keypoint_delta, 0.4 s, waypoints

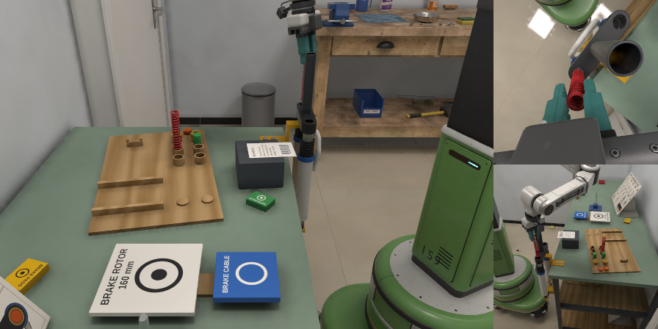R 176 328 1185, 17 97 -15, -66 0 -75, 21. Base. Camera 558, 0 49 87, 100 0 0

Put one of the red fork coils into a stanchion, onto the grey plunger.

R498564501495499491508499506 B500500500
